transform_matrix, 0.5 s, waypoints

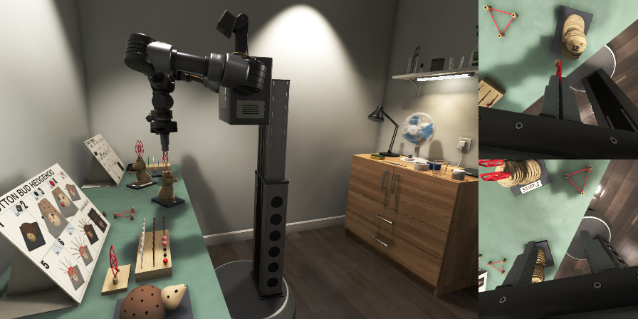R 440 -280 322, 0 0 -100, -77 -64 0, 59. L 403 22 279, 0 1 -100, -76 -65 -1, 2. Base. Camera 297 1176 480, -20 -96 -22, -98 20 2
right matrix: 0.641 -0.768 0.001 0.440 -0.768 -0.641 0.000 -0.280 0.000 -0.001 -1.000 0.322; gripper: 0.059
left matrix: 0.648 -0.762 0.000 0.403 -0.762 -0.648 0.008 0.022 -0.006 -0.005 -1.000 0.279; gripper: 0.002
base: 0.000 0.000 0.000

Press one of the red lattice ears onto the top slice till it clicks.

right matrix: 0.635 -0.773 -0.003 0.440 -0.773 -0.635 0.000 -0.280 -0.002 0.002 -1.000 0.321
left matrix: 0.647 -0.762 0.001 0.395 -0.762 -0.647 0.005 -0.025 -0.003 -0.004 -1.000 0.282; gripper: 0.000
base: 0.000 0.000 -0.001
